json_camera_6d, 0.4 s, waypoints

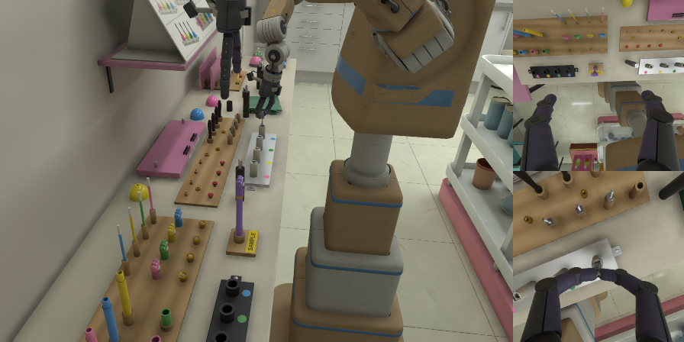R 21 -187 1431, -19 77 61, 51 -46 73, 0, tips 0 -9 129, 0 7 130. L -49 -182 811, -3 85 52, 11 -51 85, 126, tips 0 75 146, 0 -74 147. Base. Camera 677, 3 -85 -52
{"right": {"position": [0.021, -0.187, 1.431], "rotation": [-0.842, -0.450, 0.300, 0.505, -0.459, 0.731], "gripper": 0.000, "thumb": [0.000, -0.009, 0.129], "index": [0.000, 0.007, 0.130]}, "left": {"position": [-0.049, -0.182, 0.811], "rotation": [-0.994, -0.080, 0.079, 0.109, -0.514, 0.851], "gripper": 0.126, "thumb": [0.000, 0.075, 0.146], "index": [0.000, -0.074, 0.147]}, "base": [0.000, 0.000, 0.000]}

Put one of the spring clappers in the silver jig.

{"right": {"position": [0.021, -0.166, 1.443], "rotation": [-0.854, -0.439, 0.278, 0.484, -0.473, 0.737], "gripper": 0.000, "thumb": [0.000, -0.006, 0.128], "index": [0.000, 0.003, 0.127]}, "left": {"position": [-0.050, -0.182, 0.811], "rotation": [-0.994, -0.081, 0.078, 0.109, -0.515, 0.851], "gripper": 0.126, "thumb": [0.000, 0.075, 0.146], "index": [0.000, -0.074, 0.147]}, "base": [0.001, 0.001, 0.000]}
